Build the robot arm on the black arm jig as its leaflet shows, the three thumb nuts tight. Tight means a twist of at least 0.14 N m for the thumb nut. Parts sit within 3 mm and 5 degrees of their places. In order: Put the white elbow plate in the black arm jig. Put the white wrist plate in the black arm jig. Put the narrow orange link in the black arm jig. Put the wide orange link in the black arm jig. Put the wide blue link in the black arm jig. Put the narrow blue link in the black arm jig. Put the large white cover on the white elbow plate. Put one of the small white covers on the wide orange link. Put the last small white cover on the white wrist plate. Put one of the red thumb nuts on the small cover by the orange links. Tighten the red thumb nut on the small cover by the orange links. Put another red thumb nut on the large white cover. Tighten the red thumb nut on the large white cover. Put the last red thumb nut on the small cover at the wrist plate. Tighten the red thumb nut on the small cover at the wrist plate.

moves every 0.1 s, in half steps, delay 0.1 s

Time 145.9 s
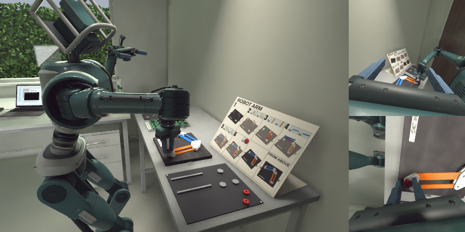C521 R495622449500600502568498573028e503542377 L452520531580507441440511420110e378585567

R502500500500384500500
R500500500500384502500
R500500500500384500500e500494500
R500500500500386500500
R500500500500384500500
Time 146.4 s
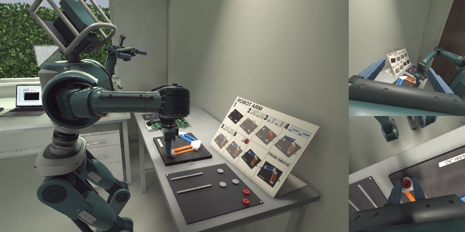C521 R495622449500600502471498596028e503541377 L452519531580507441440511420110e378585567

R500500500498386500500
R500500500500394500500
R500500500500432500500e500492500
hold
hold
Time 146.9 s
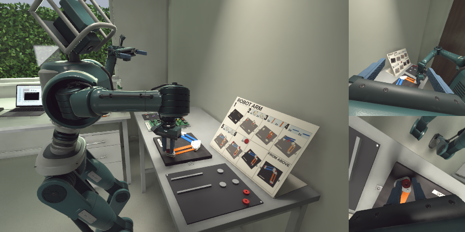C521 R495622449500600502410499544028e503540378 L452519531580507441440511420110e378585567

R500500500500500500472
hold
hold
hold
R498500502500506500500
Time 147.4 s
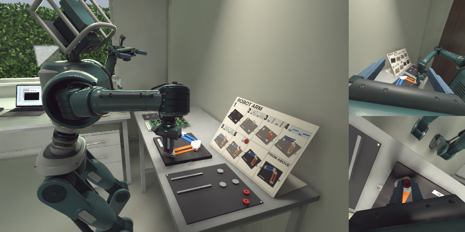C521 R495622449500600502410499544020e503540378 L452520531580507441440511420110e378585567

R498500502500536500500
R498500502500570500500
R498500502500596500500
R498500502500608500500e500500502
R498500500502614500500
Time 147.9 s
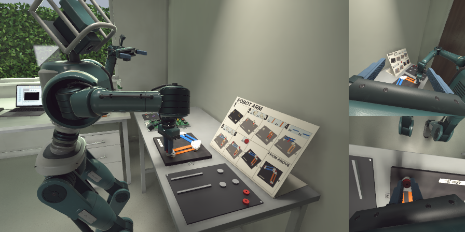C521 R495622449500600501437499577020e503541378 L452520531580507441440511420110e378585567

R498500500500618500500
R498500500500618500500
R498500500500616500500e500500500
R498500500500614500500
R498500500500614500500
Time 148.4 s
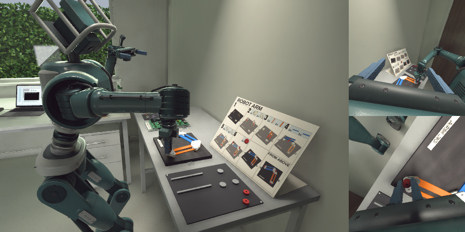C521 R495622449500600502544499590020e503542377 L452520531580507441440511420110e378585567

R498500500500616500500
R498500500500616500500e500504502
R498500500500616500500
R498500500500614500500
R498500500500616500500e500504500
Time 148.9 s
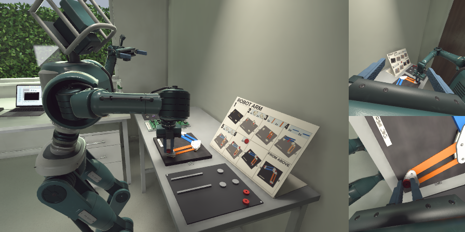C521 R496622449500600501600500507020e503543377 L452520531580507441440511420110e378585567

R498500498500614500500
R496500499500616500500
R496500499500616500500e500500500
R496500501500616500500
R496500501500616500500
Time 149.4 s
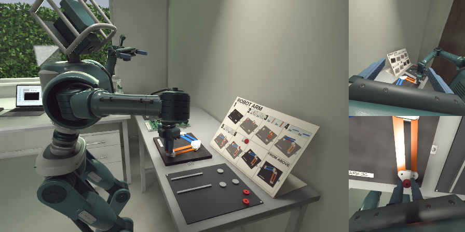C521 R496622449500600502557501418020e503544377 L452519531580507441440511420110e378585567

R496500501500616500500
R496500501500616500500
R496500501500618500500e500504500
R498500500500616500500
R500500500500596500500
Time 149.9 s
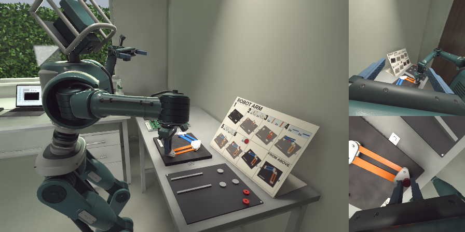C521 R495622449500600502468502405020e503545376 L452520531580507441440511420110e378585567

R502500498500578500500
R500500498500566500500
R499500496500560500500e499500496
R499500496500544500500
R499500496498528500500
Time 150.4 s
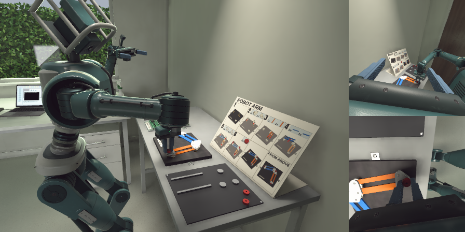C521 R495622450500600502413501451021e503547376 L452520531580507441440511420110e378585567

R499500496498516500500
hold
hold
R497500496500500500515
R497500496500500500511
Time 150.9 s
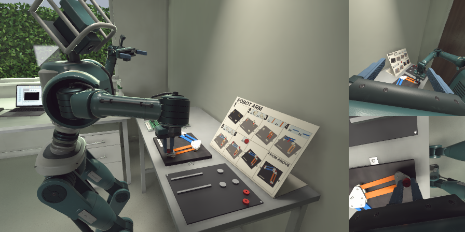C521 R495622449500600502409501460020e503547376 L452520531580507441440511420110e378585567

R500500498
hold
R502498500
R502484498
R505468495500498500500
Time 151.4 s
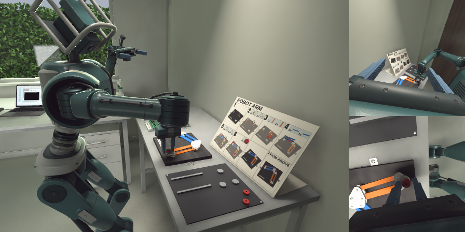C521 R495622449500600502408501460031e502547376 L452520531580507441440511420110e378585567

R514464488500488500500
R525468478500476502500
R537472466500466502500
R544474459500462500506
R546480456500462500500
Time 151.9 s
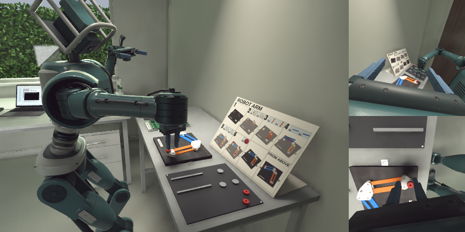C521 R500614444500600502416501446031e501543369 L452520531580507441440511420110e378585567

R544488459498462500500
R544496459498462500500
R544498459500462500500
R546500456500462500500
R547500454500462500500e485494472
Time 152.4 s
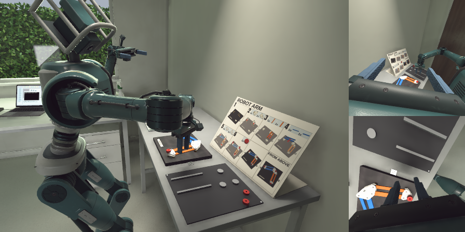C521 R513611432500600502442501419037e497542360 L452520531580507441440511420110e378585567

R549500454500460500500
R549498454500460500500
R548500456500462500500
R547502454500462500500
R545500454500462500500
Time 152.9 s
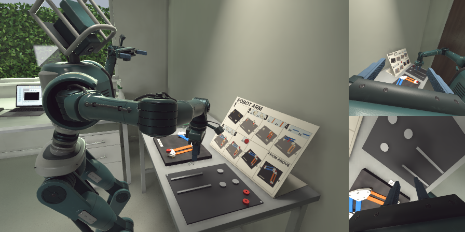C521 R526611420499600502474502404037e494542353 L452519531580507441440511420110e378585568

R547500454500460500500
R547500454500460500500
R547500454500462500500
R548500456500462498500
R548500456500462498500
